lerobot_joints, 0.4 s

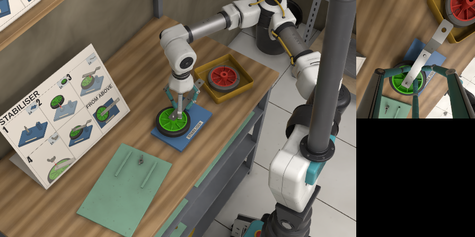R joints 103 41 -93 103 -87 90 63, 511 -111 874, 1 -2 -100, -100 1 -1, 34, tips 0 -22 200, 20 13 199, -22 12 199. Torso joints 252. Camera -55 761 2287, 32 -48 -82, -83 -55 0
{"j1.pos": 103.4, "j2.pos": 41.1, "j3.pos": -93.5, "j4.pos": 103.3, "j5.pos": -86.9, "j6.pos": 90.4, "j7.pos": 62.8, "grip.pos": 20, "thumb_x.pos": 0.0, "thumb_y.pos": -21.6, "thumb_z.pos": 199.8, "index_x.pos": 20.3, "index_y.pos": 13.1, "index_z.pos": 198.9, "middle_x.pos": -21.9, "middle_y.pos": 12.1, "middle_z.pos": 198.9, "t1.pos": 251.5}

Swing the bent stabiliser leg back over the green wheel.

{"j1.pos": 103.8, "j2.pos": 41.0, "j3.pos": -93.3, "j4.pos": 103.4, "j5.pos": -86.6, "j6.pos": 90.9, "j7.pos": 63.0, "grip.pos": 26, "thumb_x.pos": 0.0, "thumb_y.pos": -30.4, "thumb_z.pos": 200.1, "index_x.pos": 27.5, "index_y.pos": 16.9, "index_z.pos": 199.1, "middle_x.pos": -28.0, "middle_y.pos": 15.9, "middle_z.pos": 199.3, "t1.pos": 251.5}
